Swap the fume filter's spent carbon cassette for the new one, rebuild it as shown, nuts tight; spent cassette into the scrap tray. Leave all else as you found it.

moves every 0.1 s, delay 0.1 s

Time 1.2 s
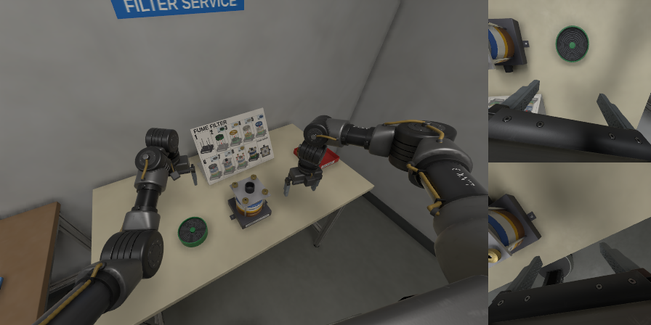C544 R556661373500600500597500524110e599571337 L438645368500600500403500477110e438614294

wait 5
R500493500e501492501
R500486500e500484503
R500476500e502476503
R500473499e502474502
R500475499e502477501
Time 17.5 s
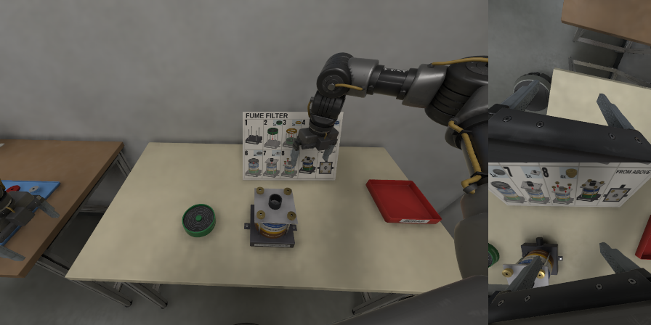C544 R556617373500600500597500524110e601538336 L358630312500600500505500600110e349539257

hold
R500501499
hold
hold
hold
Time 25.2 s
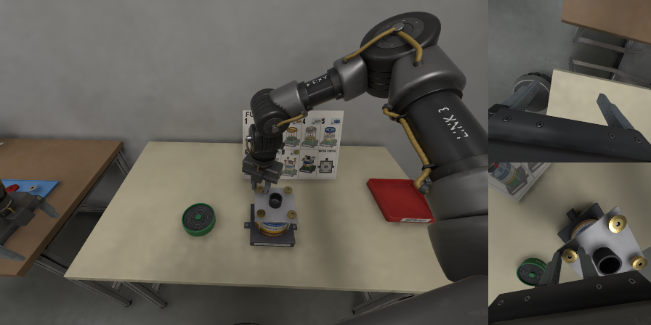C544 R513630351500600500583500445033e564527342 L359631312500600500505500600110e349540257

R500500500500566500500
R500500500500566500500e505509502
R500500500500566500500
R500500500500565500500
R501500500500565500500
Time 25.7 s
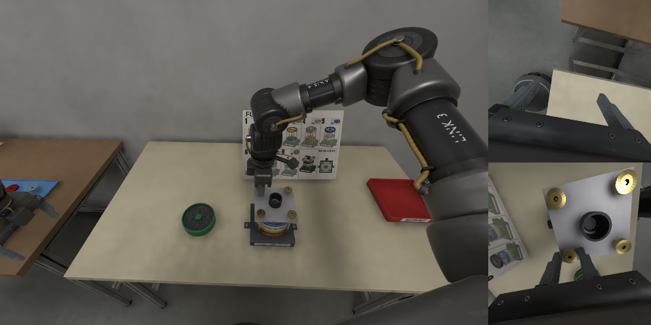C544 R513629351500600500487500401033e566531343 L359630312500600500505500600110e349540257

R500501500500566500500e503508502
R500500500500566500500
R500500500500566500500
R500500499500566500500e502506501
R500500500500566500500e500500500
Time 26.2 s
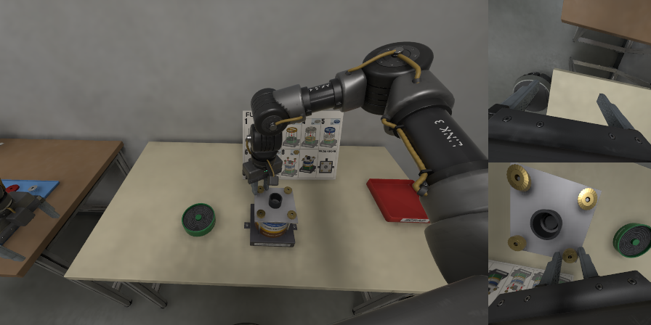C544 R513630352500600500406500466033e569537344 L359631312500600500505500600110e349540257

R500501499500566500500e500500500
R500500500500565500500e500502500
R500500499500566500500e498496499
R500500500500566500500
R500500500500566500500e501504501
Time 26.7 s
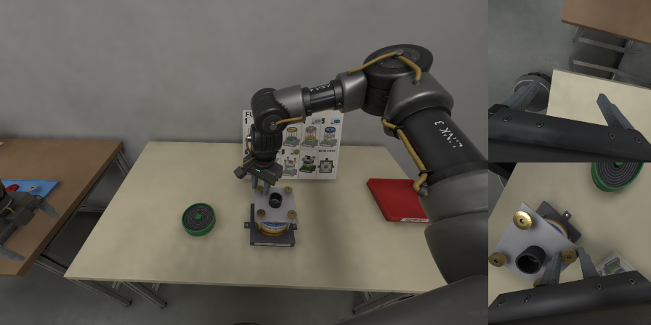C544 R513630352500600500428499569033e569537344 L359630312500600500505500600110e349540257

R501500500499566500500e500499500
R501500500499566500500
R500500500500566500500e499501500
R500501500500566500500e499499500
R500500500500552500480
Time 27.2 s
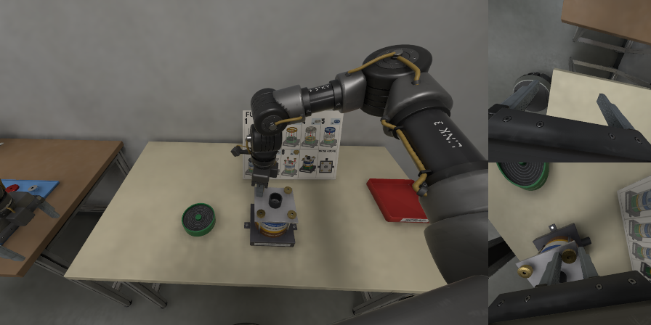C544 R513630352500600500530500595033e568537344 L359630312500600500505500600110e349540257

R500500499500529500500
R500500499
hold
R501500500500486500500e499495499
R501500500500463500500
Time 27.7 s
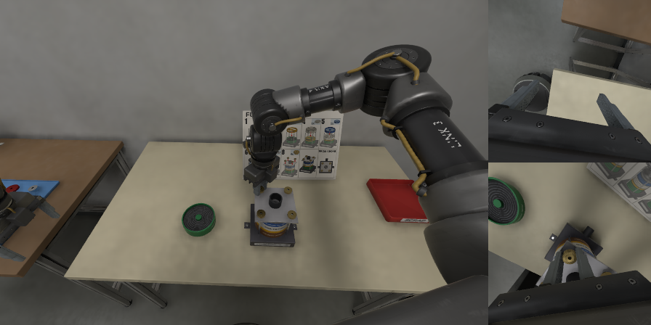C544 R513630352500600500570500571024e568537344 L359631312500600500505500600110e349540257

R501500500500443500500
R501500500500435500500e497490498
R501500500500433500500
R501500500500434500500e494487497
R501499501500434500500
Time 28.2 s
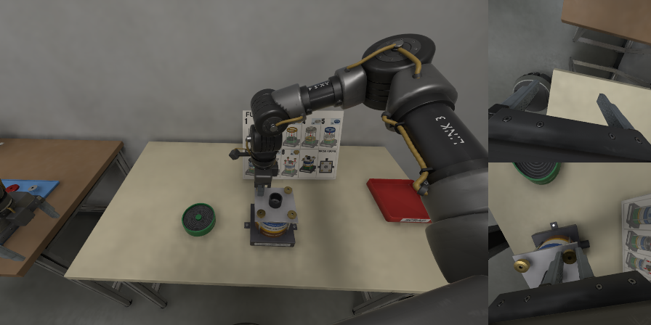C544 R513630351500600500492500600024e567533343 L359631312500600500505500600110e349540257

R501499501500433500500
R501499501500433500500e494488497
R501499501501433500500
R501499501501434500500
R500499501501433500500
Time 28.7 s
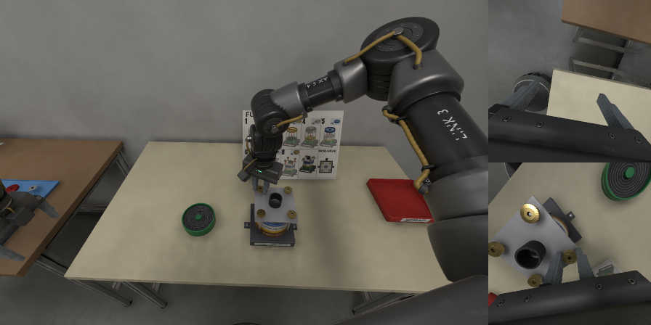C544 R513630351500600500407500536024e564527342 L359630312500600500505500600110e349540257

R500499501501433500500e499497499
R500499501501434500500
R500499501500434500500e502502501
R500499501500433500500
R500498501500434500500e501500500
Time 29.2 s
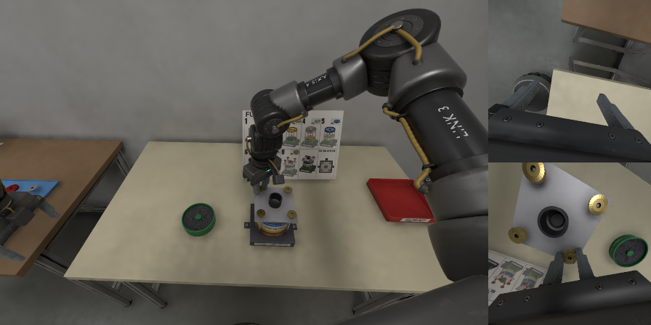C544 R513630351500600500427500432024e563526342 L359630312500600500505500600110e348540257

R500498501501433500500e502501500
R500498501500433500500
R500498501500434500500e501499500
R500498500500434500500
R500498500500433500500
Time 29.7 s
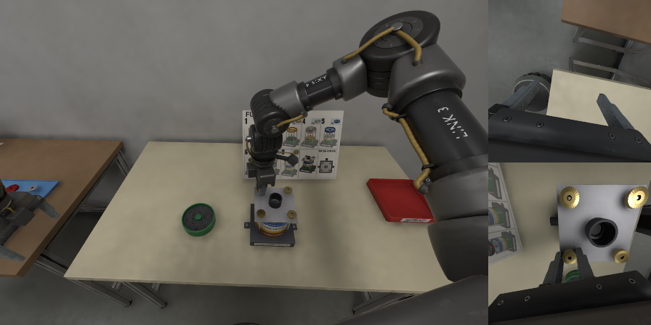C544 R513630351500600500529500404024e563526342 L359630312500600500505500600110e348540257

R500498500500433500500
R500498500500433500500
R500498500500447500500
R500498500500471500500
hold
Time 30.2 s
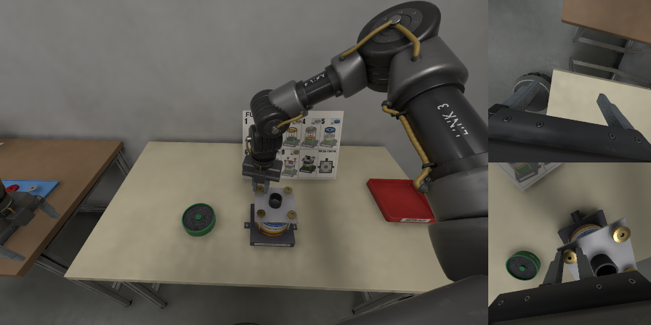C544 R513630352500600500598500480024e561523341 L359631312500600500505500600110e349540257

hold
hold
R500498500500500500510
R500498500500500500509
hold
